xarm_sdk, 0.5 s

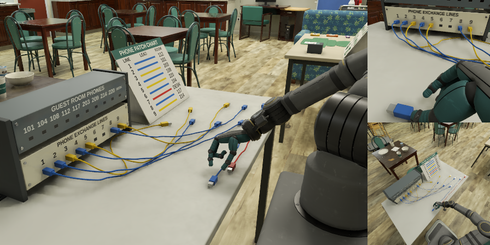R 346 -183 860, 9 66 -74, 99 -14 0, 14, tips 12 21 105, 13 58 106, 5 37 62. Base. Camera 114 560 1312, 38 -84 -39, -91 -41 0
arm.set_servo_cartesian([345.9, -183.3, 860.0, 179.9, -42.1, 82.0])
arm.set_gripper_position(143)
arm.move_thumb(12.5, 21.2, 104.8)
arm.move_index(12.8, 58.0, 105.8)
arm.move_middle(5.3, 36.5, 62.2)
base.move(0.0, 0.0, 0.0)

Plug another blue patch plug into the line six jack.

arm.set_servo_cartesian([345.5, -157.2, 835.0, 180.1, -42.1, 81.8])
arm.move_thumb(12.5, 21.7, 104.6)
arm.move_index(12.5, 57.1, 106.0)
arm.move_middle(5.1, 37.0, 62.6)
base.move(0.0, -0.2, 0.0)
